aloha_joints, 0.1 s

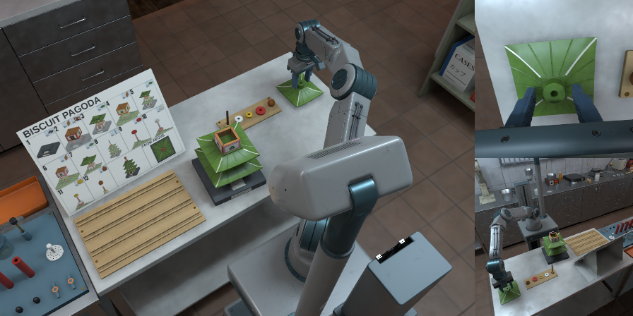R joints 51 62 39 59 -36 70 -18, 618 -369 45, 0 0 -100, -4 100 0, 48. Torso joints 483. Base. Camera -240 425 1195, 49 -30 -82, -53 -85 -1
[0.891, 1.075, 0.685, 1.035, -0.634, 1.220, -0.314, 0.43, 0.483, 0.000, 0.000, 0.000]

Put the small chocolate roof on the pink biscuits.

[0.890, 1.083, 0.680, 1.038, -0.636, 1.209, -0.313, 0.43, 0.483, 0.000, 0.000, 0.000]
